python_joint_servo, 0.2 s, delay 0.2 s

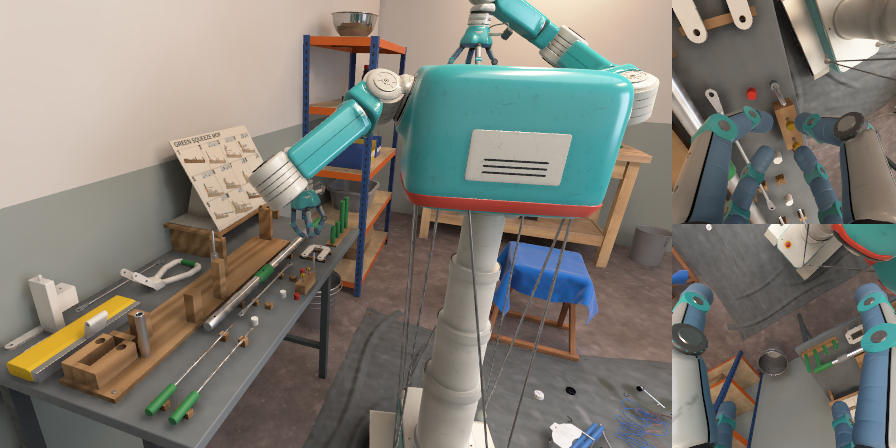R joints 110 20 -45 93 113 -115 17, 290 23 579, 0 0 -100, 0 100 0, 126, tips 0 -73 123, 72 0 123, 0 72 123, -72 0 123. L joints -46 41 23 133 61 -96 110, 101 449 141, -9 -18 -98, 30 -94 15, 28, tips 0 20 123, 21 0 123, 0 -21 123, -21 0 123. Torso joints 563. Base. Camera -920 296 584, 93 7 -37, 9 -99 4
right.servo_j([1.918, 0.342, -0.785, 1.625, 1.969, -2.004, 0.289])
right.gripper.move(0.126)
right.move_thumb(0.000, -0.073, 0.123)
right.move_index(0.072, 0.000, 0.123)
right.move_middle(0.000, 0.072, 0.123)
right.move_ring(-0.072, 0.000, 0.123)
left.servo_j([-0.801, 0.724, 0.393, 2.327, 1.059, -1.671, 1.912])
left.gripper.move(0.028)
left.move_thumb(0.000, 0.020, 0.123)
left.move_index(0.021, 0.000, 0.123)
left.move_middle(0.000, -0.021, 0.123)
left.move_ring(-0.021, 0.000, 0.123)
torso.move(0.563)
base.move(0.000, 0.000, 0.000)

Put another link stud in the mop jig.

left.servo_j([-0.776, 0.707, 0.334, 2.282, 1.018, -1.641, 1.898])
